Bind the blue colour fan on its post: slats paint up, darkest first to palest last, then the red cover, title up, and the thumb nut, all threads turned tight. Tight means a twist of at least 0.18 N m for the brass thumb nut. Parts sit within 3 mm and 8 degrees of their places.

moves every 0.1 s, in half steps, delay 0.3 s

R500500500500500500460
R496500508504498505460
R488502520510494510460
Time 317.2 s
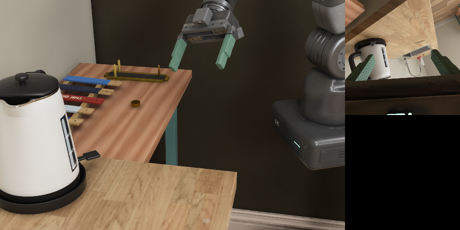C526 R515596504467559427579475444110e604500563

R479504535517490515500
R472504542523486520460
R470504546525484521464
R472506548525484521500
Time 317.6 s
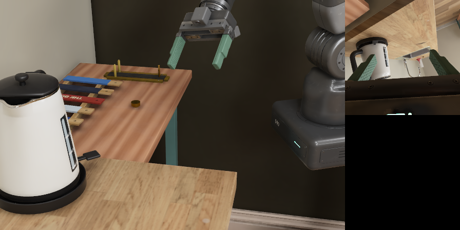C526 R513597507466561429582482445093e604500563

R470506549526482520500
R469504548526482520500
R470504546526482520500
R472504548526484520500
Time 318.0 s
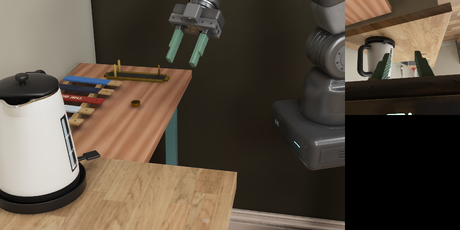C526 R506598518464568436589505455046e602500562

R472504548528482519500
R470504546526482517500
R469504548526482517500
R470504549528482516500
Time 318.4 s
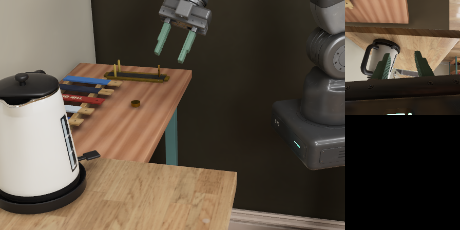C526 R500599529461575446592527471046e599500562

R470504549527480515500
R470504549527480515500
R472504548528480513500
R472502548528480513500
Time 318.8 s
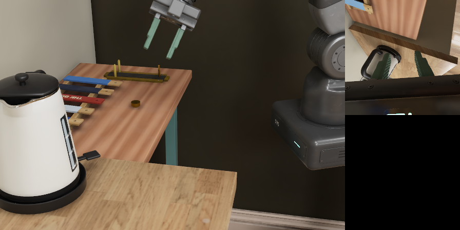C526 R493600539459580456590542492046e595501562

R470502549528480513500
R470504549529480510500
R472504548529478510500
R472502548529478510500
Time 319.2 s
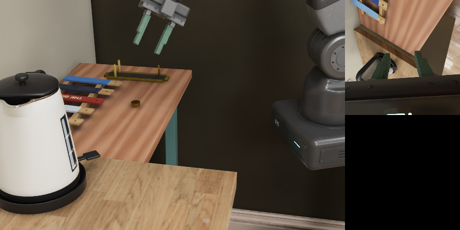C526 R486601550457584467585550516046e590501562

R472502548527480509500
R470502549529478508500
R470504549529478508500
R472502548528478506500
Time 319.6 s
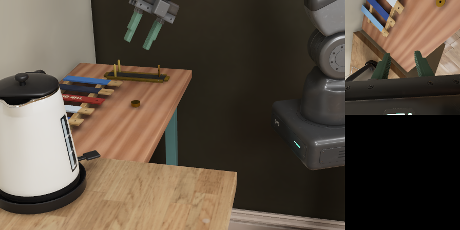C526 R479602561455587478576550541046e585502562

R472502548529478505500
R472502548529478505500
R472502548529478505500
R473502550531478504500
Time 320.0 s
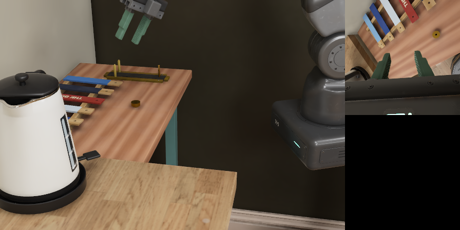C526 R473602572454588489565542563046e579504563

R473500550530478502500
R472500548528478500500
R472502548528478500500
R472502548530480499500
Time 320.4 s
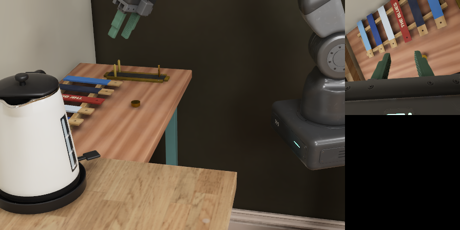C526 R466603583452588501551527582046e573505564

R477500541527482499500
R482500532520484499500
R491498520513490500500
hold
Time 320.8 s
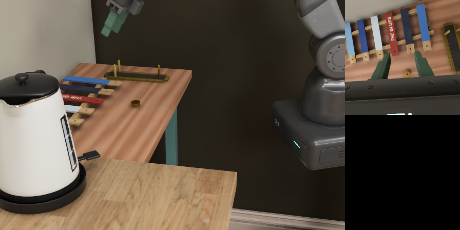C526 R459604594452587512537507593046e566508566

R503498500
hold
hold
hold
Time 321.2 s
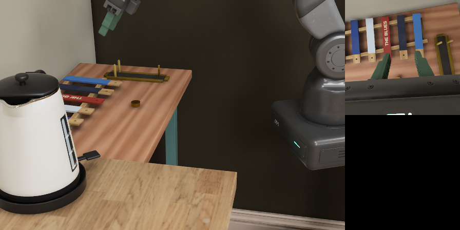C526 R457604598452586516531500595046e563509566

hold
R504496499
hold
R504498499
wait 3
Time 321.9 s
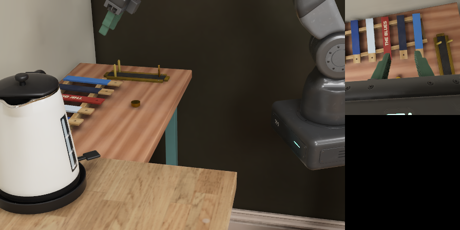C526 R457603598452586516531500595046e564509566

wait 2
R502502499
R502510499e500512500
R502522499e503526500
R503534500e503538500
R503544500e500542500
R502552499e496544501
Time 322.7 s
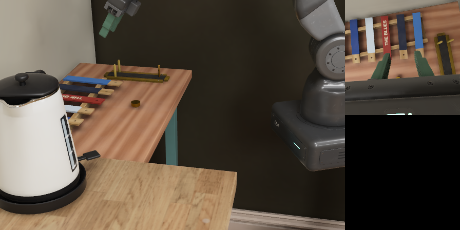C526 R457606597452586516531500595046e564510566

R502546499e497542500
R502540499e500540500
R504536499e503540500
R503538500e503540500
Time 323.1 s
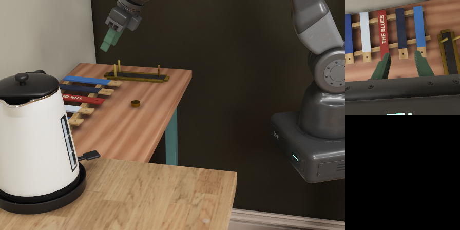C526 R457616597452586516531500595046e563519566

R502538499e500540500
R502538499e500540500
R502540499e500540500
R502538499e500540500
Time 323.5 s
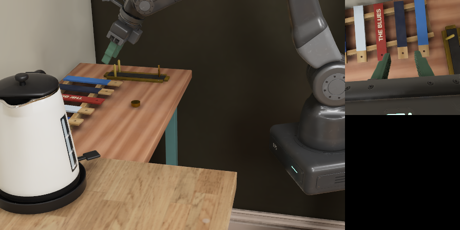C526 R458625598452586516531500595046e563528566

R503536500e503540500
R503536500e503540500
R502538499e500540500
R502532499e503538500
